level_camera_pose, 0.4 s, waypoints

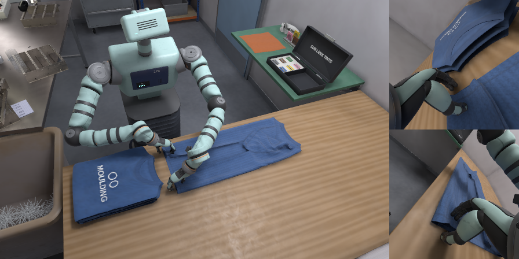R -114 968 696, 0 100 0, 100 0 8, 41, tips 13 13 104, 18 66 105, 3 66 105. L -48 968 518, 0 100 0, 85 0 53, 40, tips 13 -13 104, 18 -66 106, 4 -66 105. Base. Camera 985, 2 75 66, 100 -3 0
R471742424500600500600500508041t500500500i500500500m500500500 L488742379500600500585500553040t500500500i500500500m500500500 B500500500

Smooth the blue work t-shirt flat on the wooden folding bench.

R471743424500600500600500507040i499500500m500501500 L488743379500600500584500555039i500500499
